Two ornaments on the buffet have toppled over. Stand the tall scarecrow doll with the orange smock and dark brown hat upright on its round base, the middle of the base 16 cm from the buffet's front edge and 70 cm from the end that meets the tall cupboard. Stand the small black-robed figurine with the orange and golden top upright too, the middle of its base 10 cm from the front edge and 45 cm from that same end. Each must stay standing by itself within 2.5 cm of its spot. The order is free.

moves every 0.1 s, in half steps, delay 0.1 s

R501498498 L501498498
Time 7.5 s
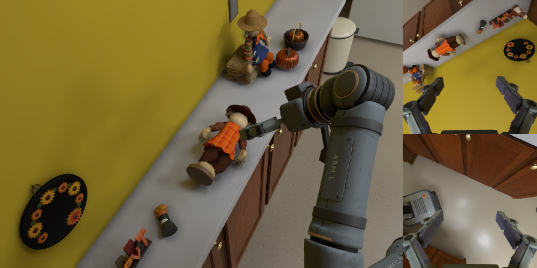C550 R664726474458590507511497599106e700706396 L517634364445573540423474442106e531636274

hold
L499498502504498499500
L492496508510496497500
L483494519515494496500
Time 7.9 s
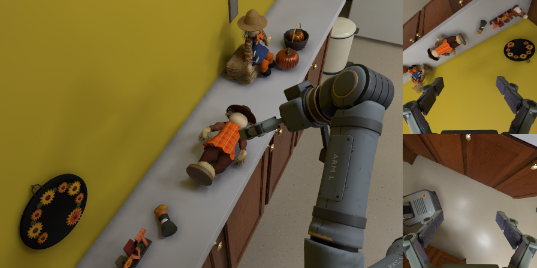C550 R664726474458590507511497599106e700706396 L517634364445573541423475441106e531637275

L473494530521490494500
L464494541529486492500
L456494550534484488500
L448496558539480485500
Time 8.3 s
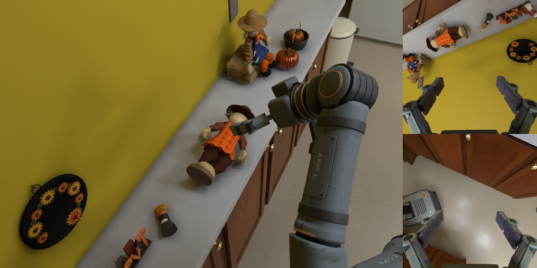C550 R664726474458590507511497599106e700706396 L511633371446569548427489433106e526643280

L442500566545476481500
L438508574548472478500e465578576
L433518581551468473500e467590590
L429530588552466469500e475596596
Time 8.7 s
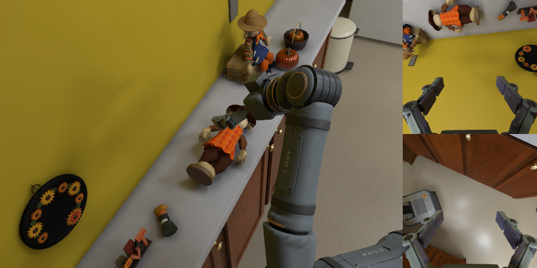C550 R664726474458590507511497599106e700707396 L500635383446562557439517423106e520654292

L428544593553462466500
L431558596552458463500
L439574600549454461500
L450592603546454458500
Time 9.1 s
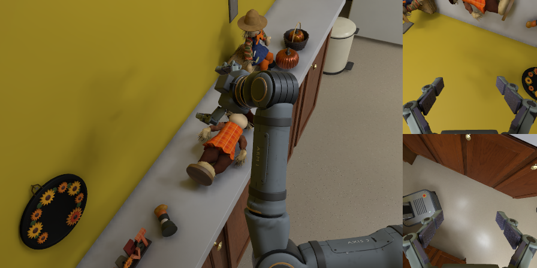C550 R663726474458591507511497599106e700707396 L487644400446557562465552422106e519671309

L464610608542452457500
L480624607538452456500
L499634606532452458500
L519640605528454461500
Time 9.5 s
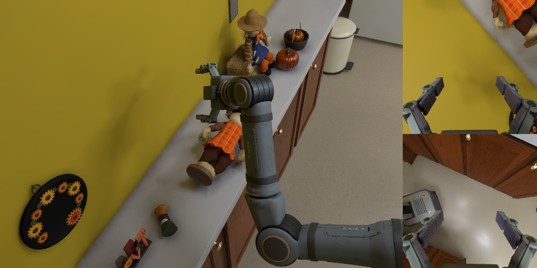C550 R663726474458591507511497599106e700707396 L482665419444558559503573432106e527689329

L539642601523456464500
L559642598519458465500
L575638591516462468500
L590630585513466473500
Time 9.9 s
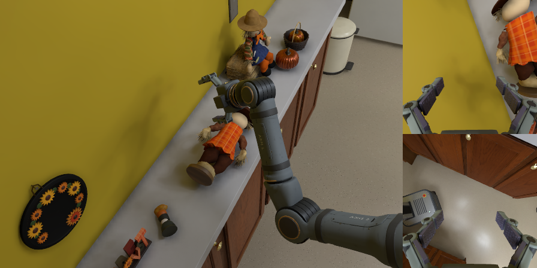C550 R663726474458591507511497599106e700707396 L489689436443563552535576446106e543702345

L600618576511470478500
L606604568507472481500
L606590558506476484500
L603576550504482486500
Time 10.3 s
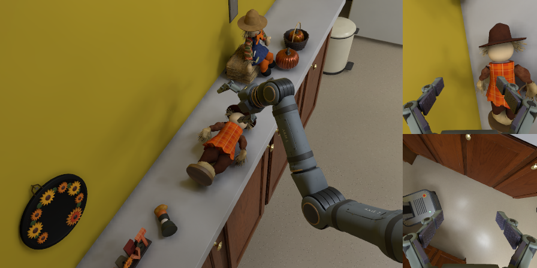C550 R664726474458591507511497599106e700707396 L506708449442568546553574457106e562710355

R501498498 L597562541503486489500
L586548534504488493500
L574536525503490495500
L559526519503494495500
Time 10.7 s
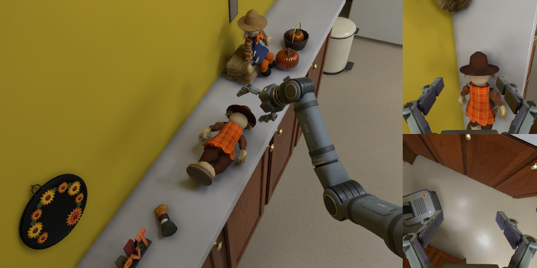C550 R664727474458591507511498599106e700707396 L522718455442570542560572464106e575712360

L541516511501496496500
L523508506
hold
hold
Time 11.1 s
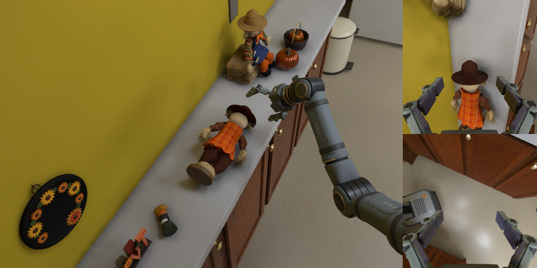C550 R664727474458590507511498599106e700707396 L527721457443571541562571465106e580712361

hold
L501498496
hold
L492506500500500500480
L474520510
L456538521502500499500
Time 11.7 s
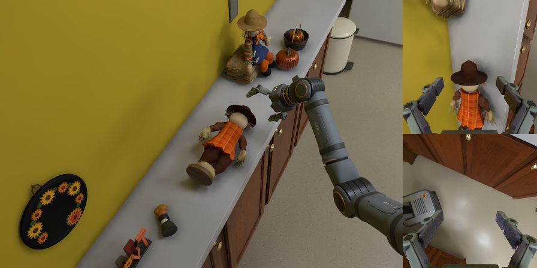C550 R664726474458590507511498599106e700707396 L526722458443571541562571465101e579711361

L447552527
L448554529
L459546524
L470534519
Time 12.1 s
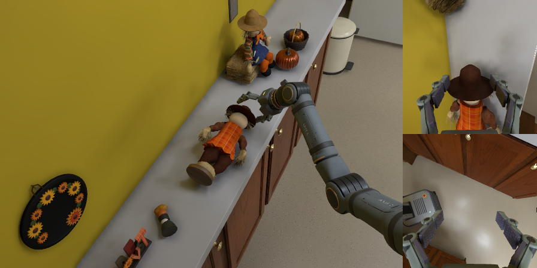C550 R664727474458590507511497599106e700707396 L517731463443571541562570465086e574708363

L479524512
L486516508
hold
hold
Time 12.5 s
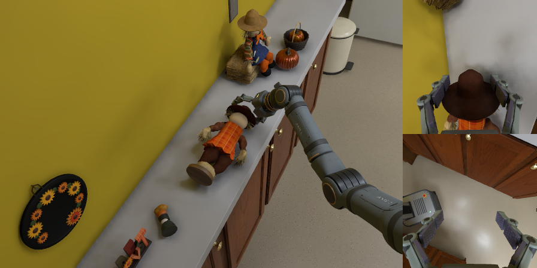C550 R664727474458590507511498599106e700707396 L514735465443571542562570465086e572705364

hold
L501498496501500502460
L501498496501500502460
L501498498500500500460
L499496498500500500460
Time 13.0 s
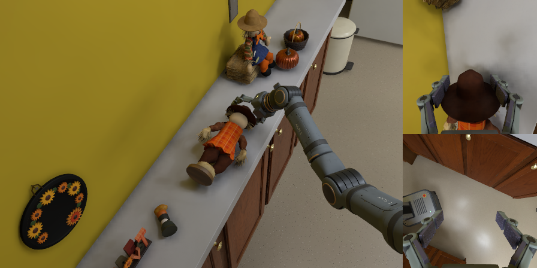C550 R664727474458590507511498599106e700707396 L514735465442570542561571465081e572705364

L499496498500500500460
L499498496500500500460
L501496496500500500490
L501496496500500500490
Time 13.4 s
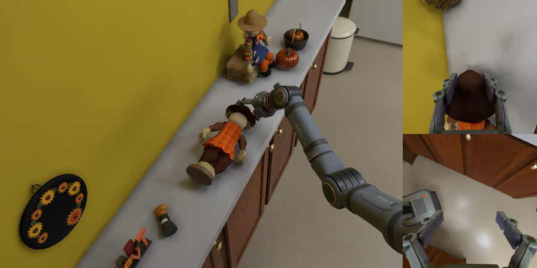C550 R664727474458590507511498599106e700707396 L514735466443570542562571465054e572705364

L498488494504500499490
L495472491512498497490
L490456488517498495490
L490450486519496495490
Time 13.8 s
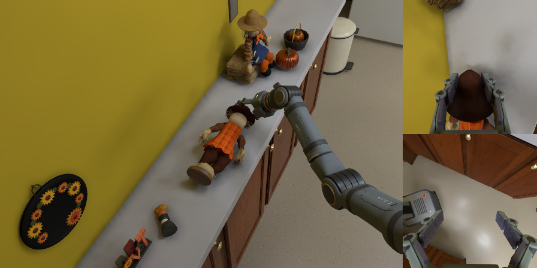C550 R664727474458590507511498599106e700707396 L514732465443569544562571468049e571707363

L490456486517496495490
L495472491510498497490
L498486494504500499490
L499492498500500500490
